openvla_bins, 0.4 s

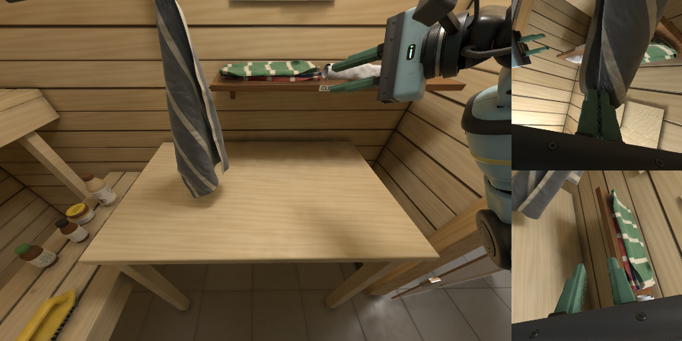R 159 -176 324, -64 -14 76, 1 -98 -18, 28. L -163 -286 254, 78 3 63, -51 -56 65, 2. Base. Head 0 42. Camera 1262, 0 -74 -67

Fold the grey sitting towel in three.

128 128 128 128 128 128 64 126 127 127 96 127 105 12 128 128 128 128 128
